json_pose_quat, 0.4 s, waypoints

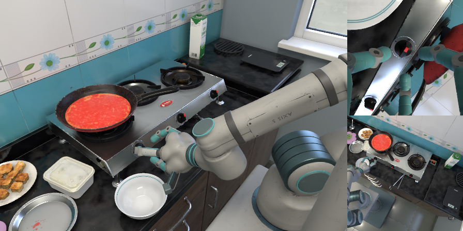R 411 121 119, 89 -1 -46, 46 -1 89, 51, tips 0 -36 179, 30 17 178, -30 17 178. Camera -23 537 696, 51 -62 -60, -77 -64 1
{"arm": {"position": [0.411, 0.121, 0.119], "rotation": [0.368, 0.607, 0.601, 0.367], "gripper": 0.051, "thumb": [0.000, -0.036, 0.179], "index": [0.030, 0.017, 0.178], "middle": [-0.030, 0.017, 0.178]}}

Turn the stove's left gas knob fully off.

{"arm": {"position": [0.449, 0.119, 0.100], "rotation": [0.369, 0.606, 0.602, 0.368], "gripper": 0.052, "thumb": [0.000, -0.036, 0.178], "index": [0.031, 0.018, 0.179], "middle": [-0.031, 0.018, 0.179]}}
